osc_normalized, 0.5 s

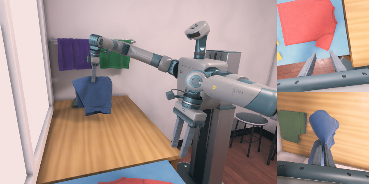R 670 -261 1060, 9 -18 -98, 2 98 -18, 8. L 426 456 949, 18 0 -98, 0 -100 0, 52. Base. Camera 756 969 1335, -30 -91 -28, -95 30 3

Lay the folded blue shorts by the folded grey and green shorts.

[-0.025, -0.346, -0.038, -0.400, -0.004, -0.038, 0.91, 0.000, 0.000, 0.000, 0.000, 0.000, 0.000, 0.19, 0.000, 0.000, 0.000]
